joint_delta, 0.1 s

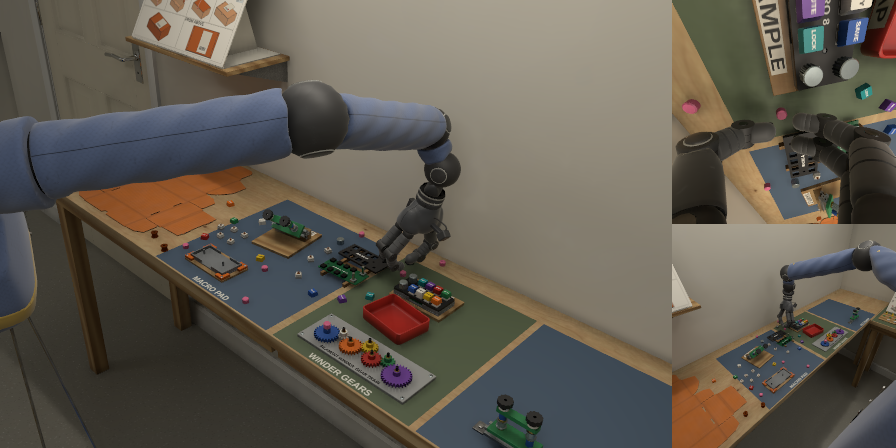R joints 99 16 -124 59 -67 39 -53, 944 -134 830, -20 20 -96, -97 -15 17, 18, tips 0 -21 159, 15 19 160, -15 20 160. Torso joints 646. Base. Camera 224 -1320 1699, 37 79 -49, 91 -42 1

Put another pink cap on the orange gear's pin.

R495503503504507489505501t500500500i500500500m500500500 B500500500
